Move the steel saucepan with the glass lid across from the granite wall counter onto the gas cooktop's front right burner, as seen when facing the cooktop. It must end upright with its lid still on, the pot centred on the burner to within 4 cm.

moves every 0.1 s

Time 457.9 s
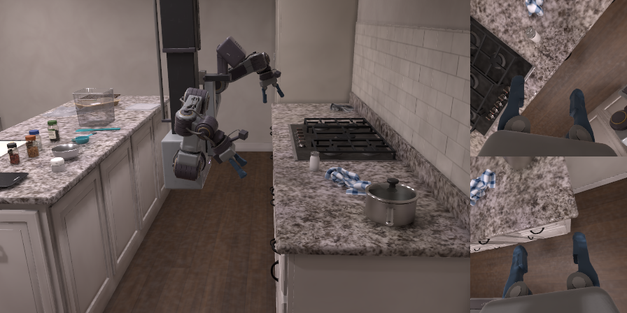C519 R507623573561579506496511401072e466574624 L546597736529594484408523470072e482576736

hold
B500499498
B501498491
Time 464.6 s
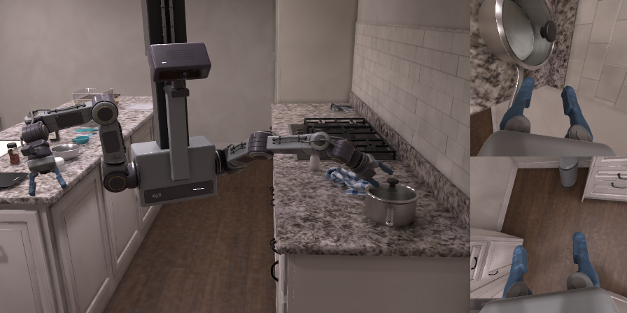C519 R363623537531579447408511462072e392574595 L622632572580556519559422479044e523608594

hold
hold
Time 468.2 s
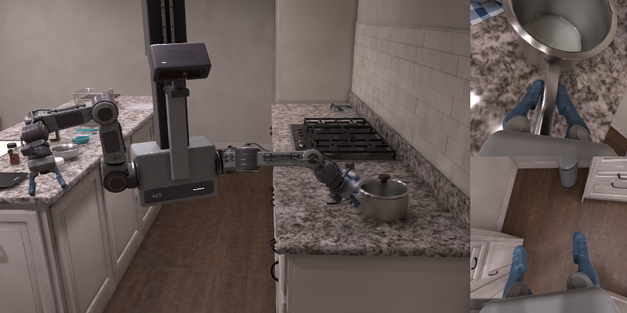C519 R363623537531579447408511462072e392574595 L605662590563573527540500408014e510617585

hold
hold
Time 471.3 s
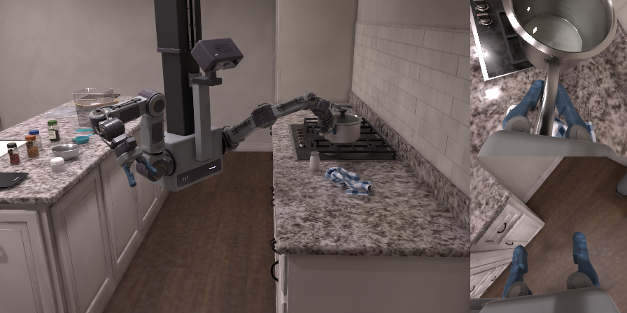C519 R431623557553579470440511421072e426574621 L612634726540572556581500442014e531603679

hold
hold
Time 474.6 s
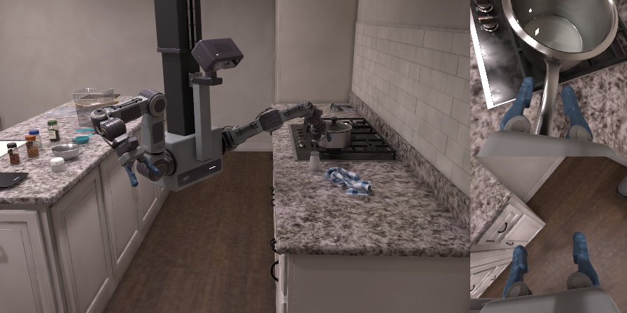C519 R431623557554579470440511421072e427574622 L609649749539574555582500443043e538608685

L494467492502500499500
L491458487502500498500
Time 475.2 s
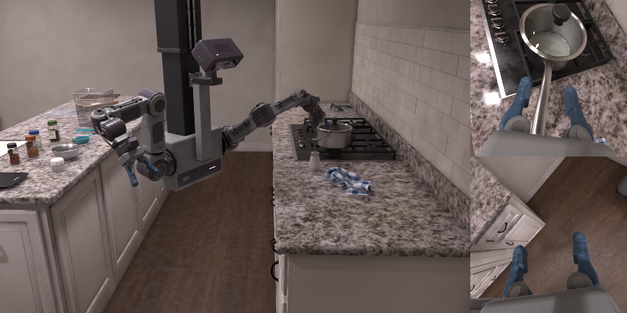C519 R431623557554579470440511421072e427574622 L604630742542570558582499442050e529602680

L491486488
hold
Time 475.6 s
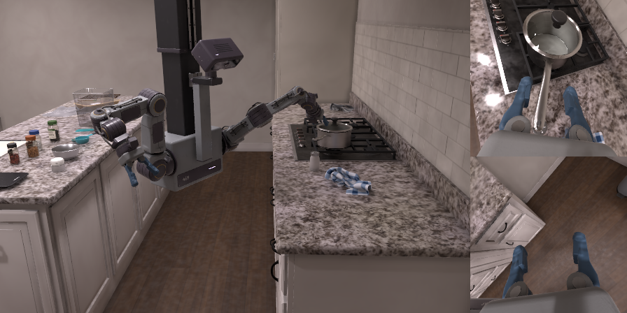C519 R431623557554579470440511421072e427574622 L602627739542568559582500442050e526601678

hold
hold
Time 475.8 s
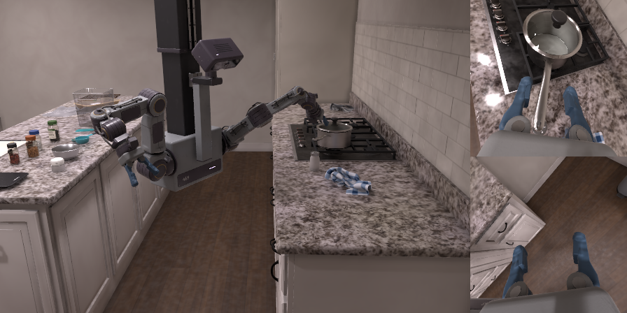C519 R431623557554579470440511421072e427574622 L602627739542568559582500442050e526601678

hold
hold
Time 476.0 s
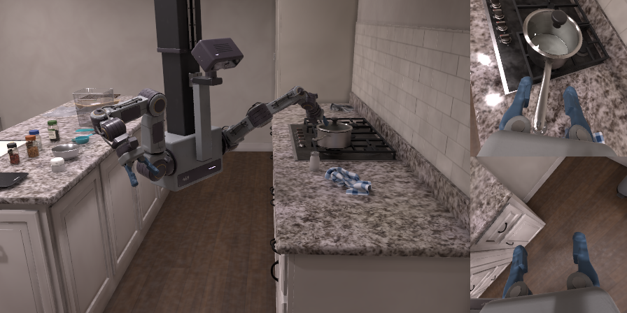C519 R431623557554579470440511421072e427574622 L602627739542568559582500442050e526601678

hold
hold
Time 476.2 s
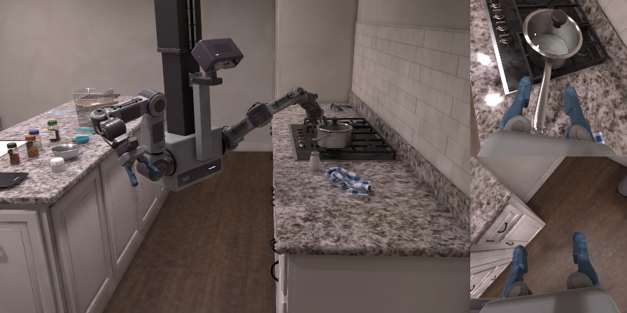C519 R431623557554579470440511421072e427574622 L602627739542568559582500442050e526601678

done
